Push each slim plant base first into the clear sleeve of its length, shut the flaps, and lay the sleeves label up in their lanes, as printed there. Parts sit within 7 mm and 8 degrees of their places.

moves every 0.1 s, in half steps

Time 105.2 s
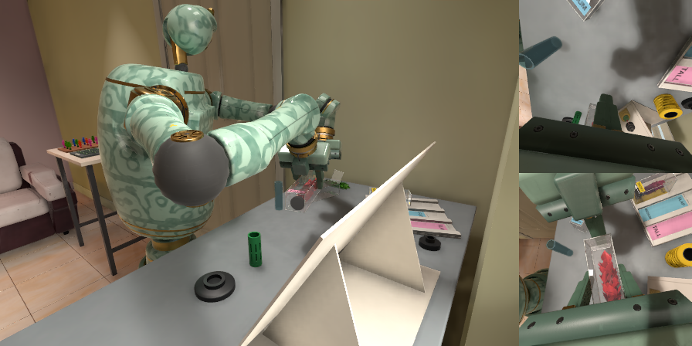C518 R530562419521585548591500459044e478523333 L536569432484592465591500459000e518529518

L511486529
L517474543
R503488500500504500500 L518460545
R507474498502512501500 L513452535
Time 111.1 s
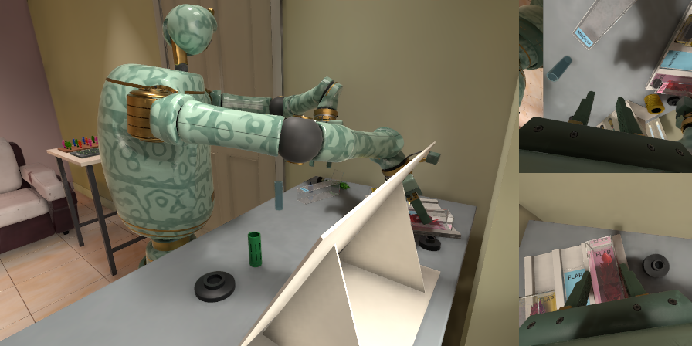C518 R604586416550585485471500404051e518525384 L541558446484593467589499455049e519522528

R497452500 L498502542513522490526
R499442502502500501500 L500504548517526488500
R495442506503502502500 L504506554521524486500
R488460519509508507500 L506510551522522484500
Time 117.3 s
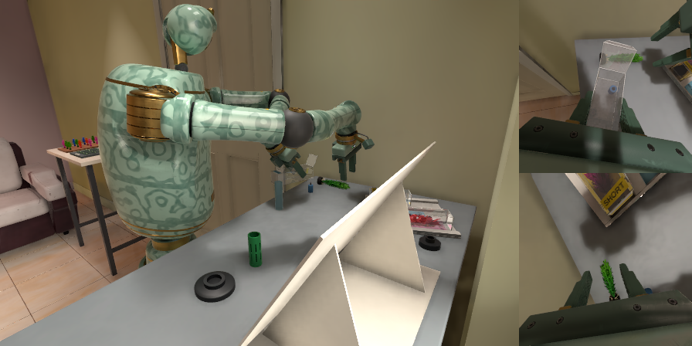C518 R573579483515597521433526431051e519524414 L532576485554578530548500412044e518516538

R491510528
R496504512
R498500503
hold
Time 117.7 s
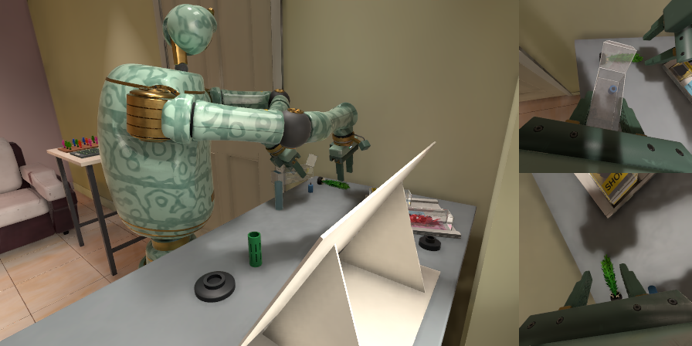C518 R572580486515597521433526431051e518525417 L532576485554578530548500412044e518516538

hold
hold
R503508502500500500497
R505516506500498500500
R507526511500498500497
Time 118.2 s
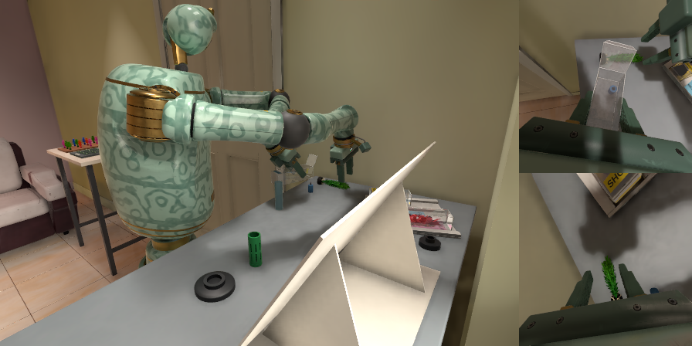C518 R573582487515597521433526430045e518526419 L532576485554579530548500412044e518516538

R508534509500498500500
R504538505500498500497
R502536501
R500530500500500497497
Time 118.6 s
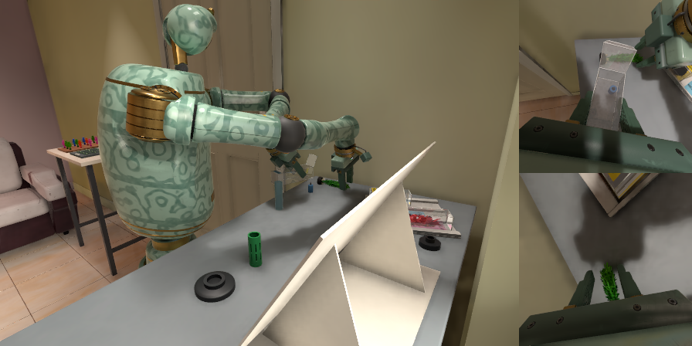C518 R574591488515597521434526430039e516529424 L532576485554578530548500412044e518516538

R500520500
R497510500500500500497
hold
R499504502500500500497
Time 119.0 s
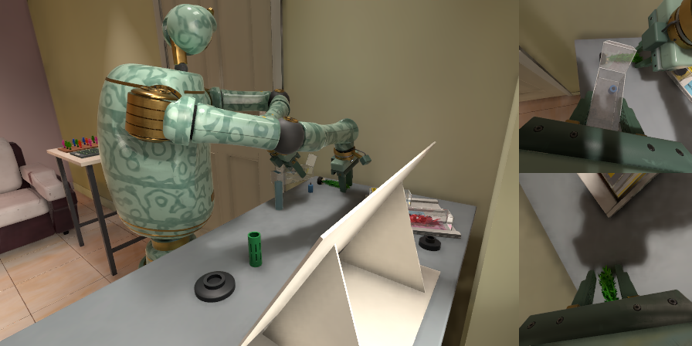C518 R574592488515597521434526429033e515531424 L532576485554578530548500412044e518516538

hold
R499502502500500500497
hold
hold
hold
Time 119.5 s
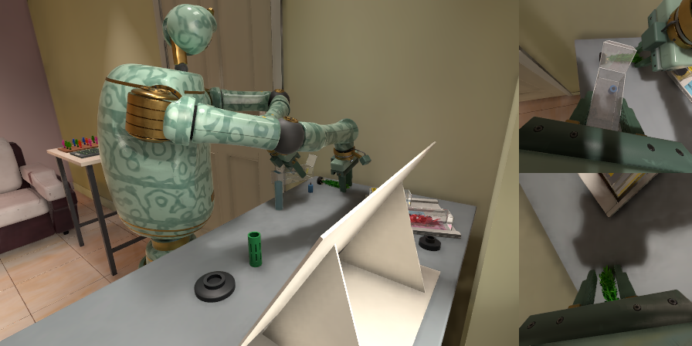C518 R574592488515597521434526429032e515531424 L532576485554578530548500412044e518516538

R500488500 L500492497499504502500
R500472500 L501482493500508503500
R498444496 L498466486500516503500
R498422486500500497500 L496456479501524506500
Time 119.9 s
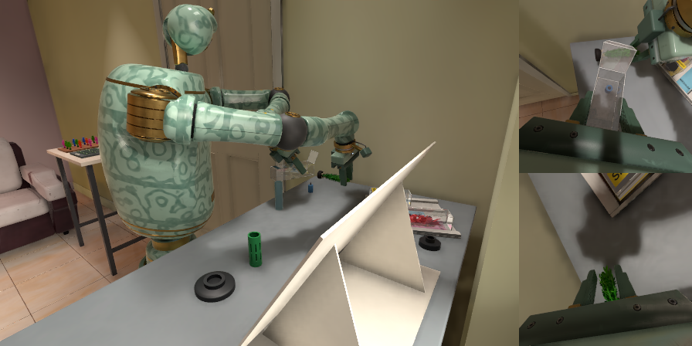C518 R574584487516597521434526429032e517528422 L532571483555580525539501408044e518514539

R501416463499498492500 L496452472499530507500
R501422440497496488500 L499456466498532506500
R500434422495498486500 L498462460499532504500
R498446412497500488500e505482400 L496466459498532503500e500516497
